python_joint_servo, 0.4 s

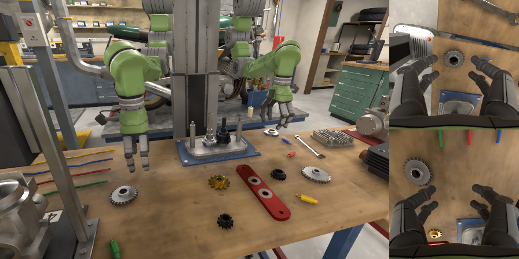R joints 16 -1 61 42 135 127 -58, 531 -324 56, 0 0 -100, -100 4 0, 69, tips 18 -42 146, 18 42 146, -18 42 146, -18 -43 146. L joints 1 -32 58 86 121 147 -51, 398 200 57, 0 0 -100, 99 16 0, 63, tips 18 39 147, 18 -39 147, -18 -39 147, -18 39 147. Torso joints 739. Base. Camera 1011 -288 363, -87 22 -43, 25 97 0
right.servo_j([0.274, -0.024, 1.067, 0.730, 2.359, 2.211, -1.017])
right.gripper.move(0.069)
right.move_thumb(0.018, -0.042, 0.146)
right.move_index(0.018, 0.042, 0.146)
right.move_middle(-0.018, 0.042, 0.146)
right.move_ring(-0.018, -0.043, 0.146)
left.servo_j([0.011, -0.552, 1.014, 1.497, 2.111, 2.561, -0.886])
left.gripper.move(0.063)
left.move_thumb(0.018, 0.039, 0.147)
left.move_index(0.018, -0.039, 0.147)
left.move_middle(-0.018, -0.039, 0.147)
left.move_ring(-0.018, 0.039, 0.147)
torso.move(0.739)
base.move(0.000, 0.000, 0.000)

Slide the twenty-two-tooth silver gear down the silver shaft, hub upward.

right.servo_j([0.275, -0.026, 1.068, 0.731, 2.359, 2.211, -1.018])
right.move_thumb(0.018, -0.043, 0.146)
right.move_index(0.018, 0.043, 0.147)
left.servo_j([0.015, -0.506, 0.887, 1.522, 2.196, 2.450, -0.797])
left.move_thumb(0.018, 0.040, 0.147)
left.move_index(0.018, -0.039, 0.146)
left.move_middle(-0.018, -0.039, 0.146)
left.move_ring(-0.018, 0.039, 0.146)
